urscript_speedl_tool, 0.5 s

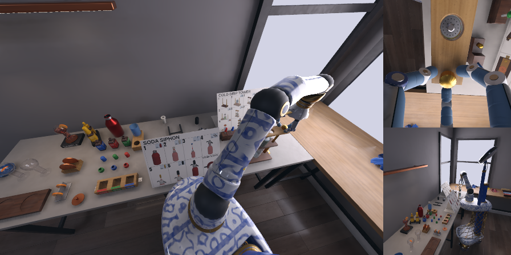R 503 512 459, 0 100 0, 24 0 97, 35, tips 0 -26 146, 23 11 146, -22 12 146. Base. Camera 789, 0 75 67, 100 0 0

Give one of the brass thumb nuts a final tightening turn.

speedl(in_tool([0.006, -0.002, -0.057, 0.00, 0.00, -0.03]), a=5)
rq_move(203)
set_thumb([0.000, 0.002, 0.000])
set_index([-0.009, -0.002, -0.001])
set_middle([0.007, -0.003, -0.002])
set_base([0.000, 0.000, 0.000])
